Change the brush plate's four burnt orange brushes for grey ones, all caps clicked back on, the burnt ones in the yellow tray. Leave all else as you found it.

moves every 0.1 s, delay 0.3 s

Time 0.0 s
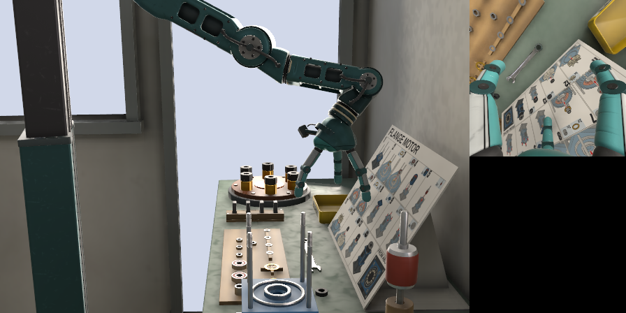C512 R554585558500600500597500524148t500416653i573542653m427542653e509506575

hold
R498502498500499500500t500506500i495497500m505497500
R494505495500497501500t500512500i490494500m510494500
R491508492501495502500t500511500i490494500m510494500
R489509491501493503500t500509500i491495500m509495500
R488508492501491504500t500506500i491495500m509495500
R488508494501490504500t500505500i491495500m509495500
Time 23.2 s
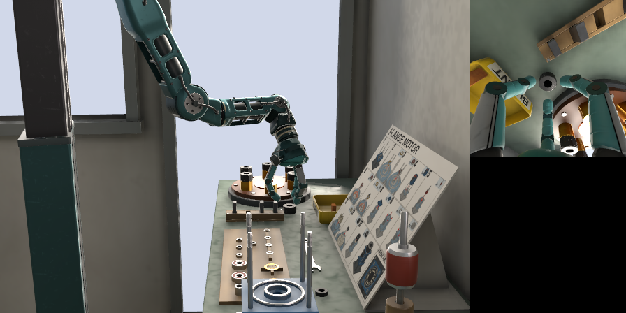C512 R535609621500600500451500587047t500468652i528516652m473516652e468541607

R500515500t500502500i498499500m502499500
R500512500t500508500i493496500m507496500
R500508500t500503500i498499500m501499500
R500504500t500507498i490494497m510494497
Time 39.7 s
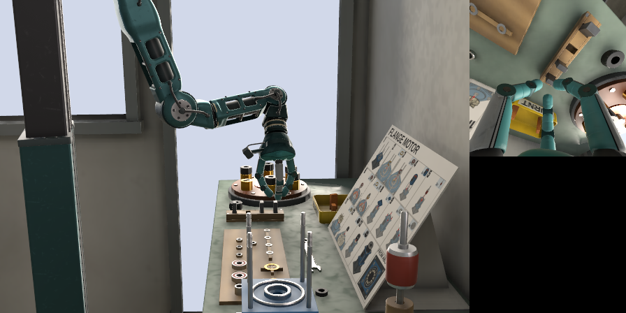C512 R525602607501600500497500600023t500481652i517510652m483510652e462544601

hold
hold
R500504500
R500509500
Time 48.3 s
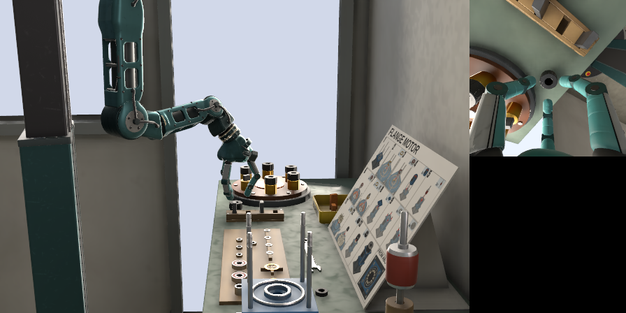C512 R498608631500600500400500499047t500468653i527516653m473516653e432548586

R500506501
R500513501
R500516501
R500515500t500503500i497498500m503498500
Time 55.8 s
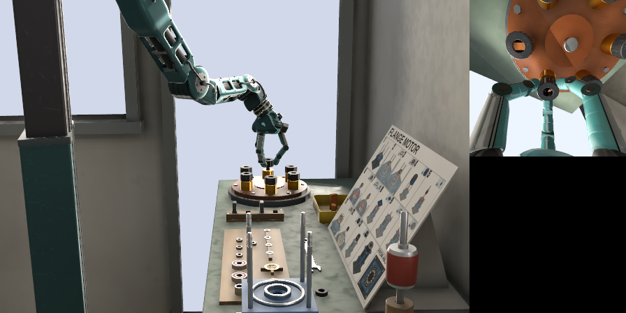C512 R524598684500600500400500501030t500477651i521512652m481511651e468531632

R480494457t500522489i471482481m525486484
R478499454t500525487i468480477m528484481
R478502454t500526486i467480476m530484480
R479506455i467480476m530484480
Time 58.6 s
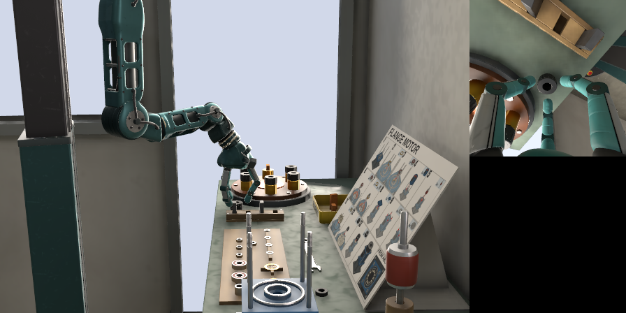C512 R498611631500600500400500501047t500468653i528516653m473515652e433548587

R522477545500486500500t500504500i496498500m503498500
R524485549500486500500t500506498i493496498m506496498
R525493550500486501500t500501500i499500500m501500500
R525498550500486500500t500501500i499499500m501499500
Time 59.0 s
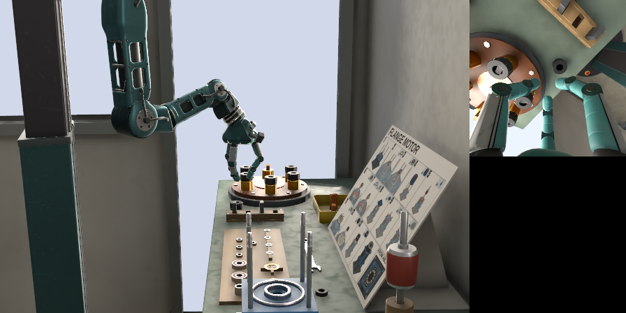C512 R503596641500600500401500488032t500475652i521512652m480511651e439548593

R525503550500486500500t500506498i493496497m507496497
R524506549501486500500t500499501i501500501m499501501
R521511543501488500500t500504498i494496497m506496497
R517515534501492499500t500498502i503502502m496502502
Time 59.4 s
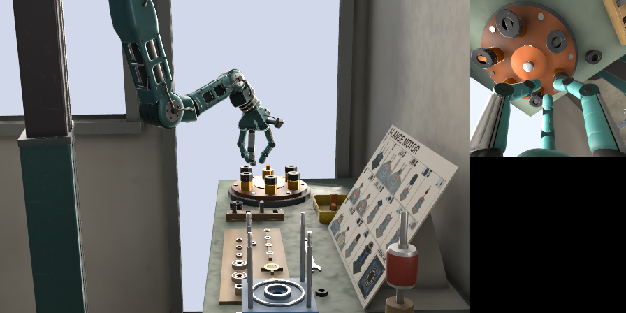C512 R514592662500600499405499468025t500478652i518510652m483510651e454545609

R510517519501496499500t500499501
R503516507i502501502m498501502
R500513500t500504500i498499501m502499501
R500509499i497498500
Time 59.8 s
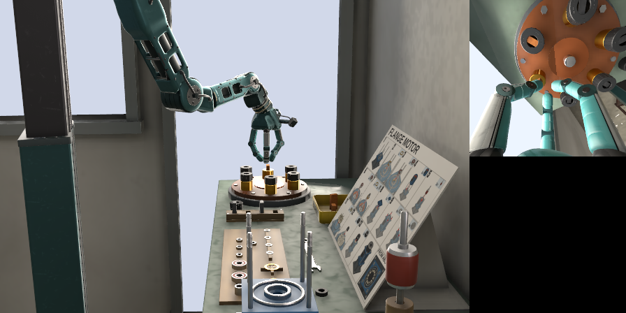C512 R523596681499600499412499452017t500482651i514508650m487508650e465537623

R500505499t500505500i496498500m504498500
Rt500504500i496498500m504498500
Rt500503499i496497498m504497498
Rt500508496i489494494m511494494
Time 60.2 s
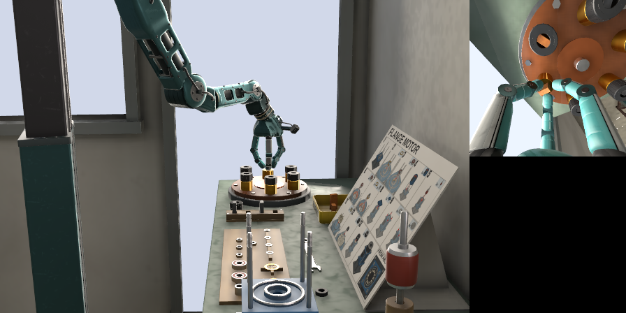C512 R524602683500600499413499451017t500483652i515508652m485508652e466536625

Rt500514493i483490489m518490489
R500494499t500514492i484491489m518489488
R500487500t500510495i491495495m512493493
R500481500t500509495i492495495
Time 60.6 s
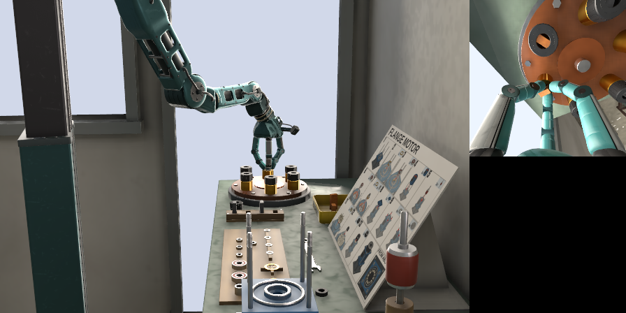C512 R524602683500600500413500451009t500487652i509505651m489507652e466536624

R500477498
R505475490500502500500
R511476480500504500500
R518482468500506500500t500511495i490494494m513492492
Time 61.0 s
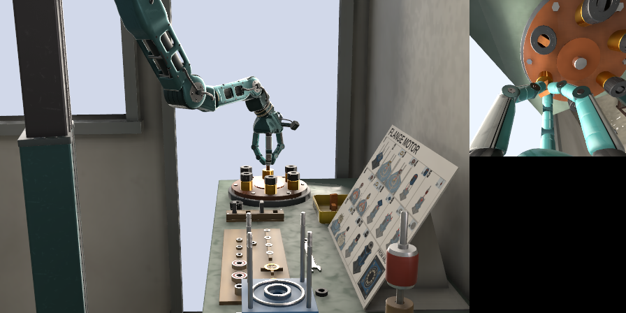C512 R524597683500600500413500451006t500487651i508504650m489506651e466537624

R523490459500509501500t500510495i491495494m512492492
R525496455499510501500t500509495i492495495m511493493
R526499455499510500500m511492493
R525502454500510500500m511492493
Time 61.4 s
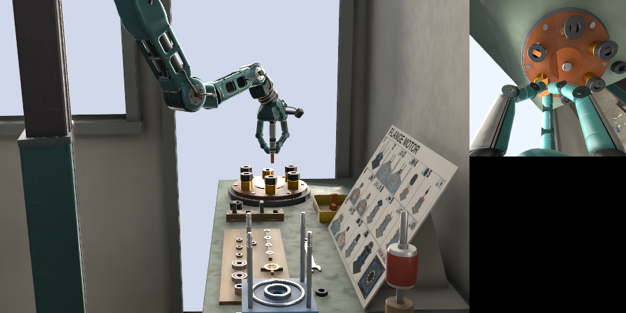C512 R529588674501600500410501456006t500487651i508504650m489506651e466538620

R525504455500510500500
R525505455499510500500m511492493
R525507455499510500500m511492493
R524509456500510499500m511492493
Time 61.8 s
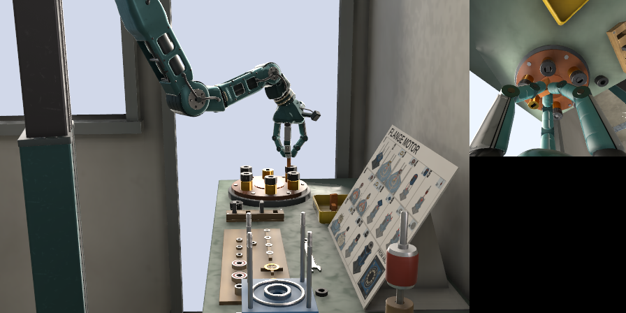C512 R539587655500600500405500470006t500487651i508504650m489506651e469540612

R524511456500510499500m511492493
R523513458499510500500m511492493
R522515461499510500500t500510495i491494494m512491492
R515515472500508499500t500511494i489493493m514490491
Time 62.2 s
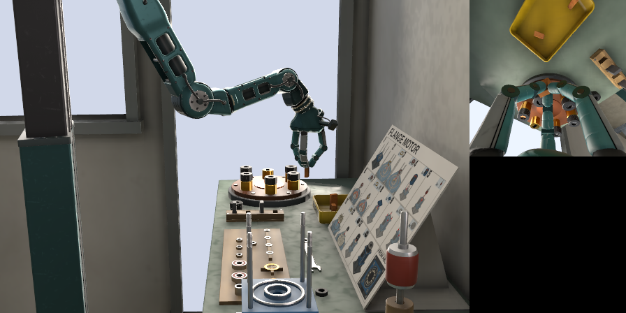C512 R550590635499600500401500484006t500487651i508504650m489506651e472540606

R508513485500506499500t500513494i488492492m515489490
R503508494t500512494i489493493m514489491
Rt500509495i493495495m510491493
Ri493495495m510491493
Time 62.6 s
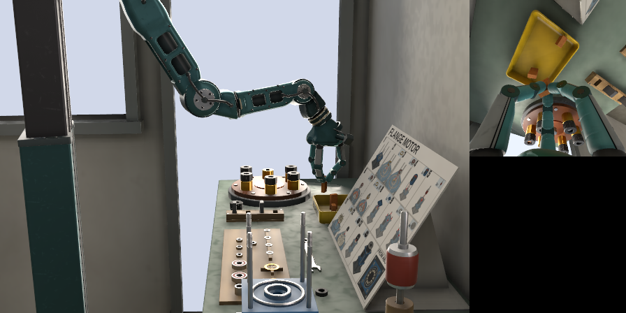C512 R558596619499600501400499498006t500487651i508504650m490506651e477538601

Ri493495495m510491493
R500501500i492495495m510491493
R499506501t500509496m510491494
R499513501m510491494
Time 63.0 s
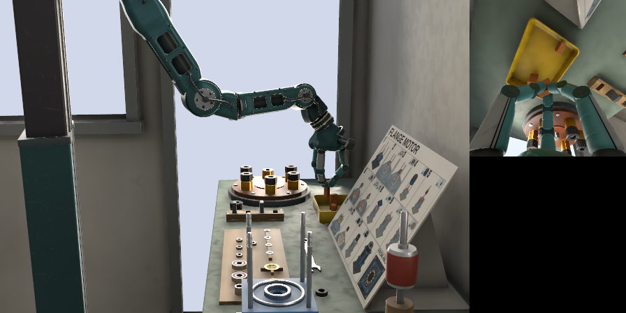C512 R559598617500600500400500501006t500487651i508504650m489506651e478538601

R499518501i493495496m510491494
R500518501i493495496m510491493
R500515500i493495496m510490493
R500511500t500507496i494496496m508492494
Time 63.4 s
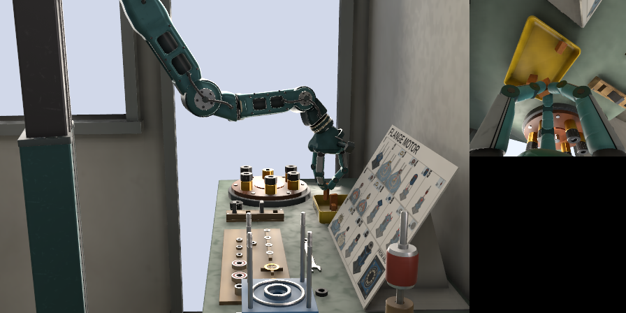C512 R559601618500600500400500501006t500487651i508504650m489506651e478538601

R500507500t500503499i498498499m503497498
R500505500t500499500i501500500m499500500
Rt500499500i501501500
Rt500498500i502501500m499501500
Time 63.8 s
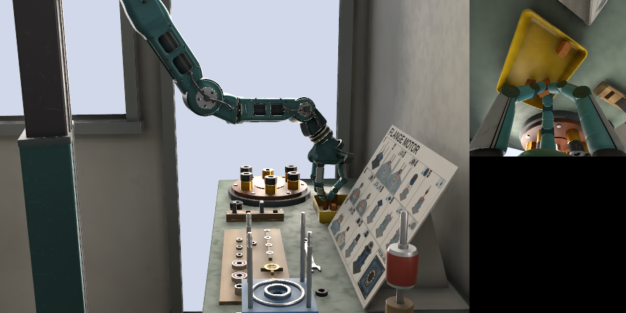C512 R559608618500600500400500501006t500487651i508505650m489506651e479537602

Rt500498500i502501500m498501500
Rt500495500i505503500m495503500
Rt500492500i508505501m493504500
R500497500i508505502
